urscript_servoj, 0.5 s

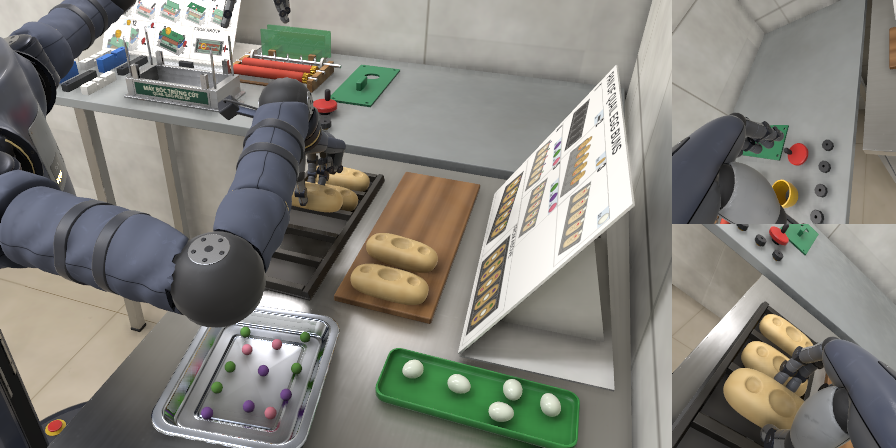R joints 87 45 -78 112 82 -64 16, 508 -78 72, 0 1 -100, 62 79 0, 41, tips 15 19 124, 24 75 125, 6 75 125, -10 42 59, -22 40 53. L joints 106 60 -65 109 82 -99 46, 501 280 254, 0 0 -100, -100 0 0, 96, tips 15 12 123, 21 -106 124, 4 -106 125, -13 -107 122, -28 -104 102. Torso joints 629. Camera 291 -941 605, 24 79 -56, 96 -30 -1
servoj([1.5234, 0.7823, -1.3611, 1.9518, 1.4347, -1.1188, 0.2868]) # right
rq_move(147) # right
set_thumb([0.015, 0.019, 0.124]) # right
set_index([0.024, 0.075, 0.125]) # right
set_middle([0.006, 0.075, 0.125]) # right
set_ring([-0.010, 0.042, 0.059]) # right
set_little([-0.022, 0.040, 0.053]) # right
servoj([1.8414, 1.0439, -1.1347, 1.8975, 1.4288, -1.7327, 0.8023]) # left
rq_move(0) # left
set_thumb([0.015, 0.012, 0.123]) # left
set_index([0.021, -0.106, 0.124]) # left
set_middle([0.004, -0.106, 0.125]) # left
set_ring([-0.013, -0.107, 0.122]) # left
set_little([-0.028, -0.104, 0.102]) # left
set_torso([0.629])

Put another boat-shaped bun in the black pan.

servoj([1.4485, 0.7873, -1.3919, 1.9551, 1.3574, -1.0594, 0.2844]) # right
rq_move(186) # right
set_thumb([0.015, 0.024, 0.123]) # right
set_index([0.024, 0.073, 0.125]) # right
set_middle([0.006, 0.073, 0.124]) # right
set_ring([-0.010, 0.041, 0.060]) # right
set_little([-0.021, 0.041, 0.054]) # right
servoj([1.8412, 1.0453, -1.1343, 1.8986, 1.4293, -1.7325, 0.8023]) # left
